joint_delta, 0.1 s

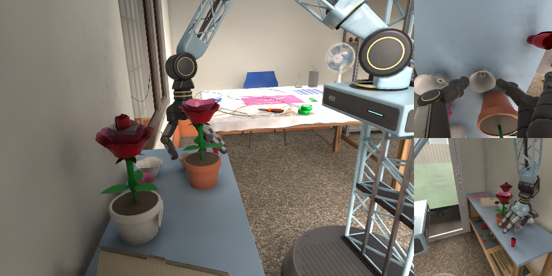R joints 35 45 35 110 -31 35 -158, 676 -60 857, 1 11 -99, -100 8 0, 57, tips 0 -42 176, 30 125 157, 0 39 178, -30 121 160. Torso joints 510. Camera 721 787 1213, -13 -93 -34, -99 15 -4

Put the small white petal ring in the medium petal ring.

R499501498501498496502492t500505500i500500500m500496500r500504497
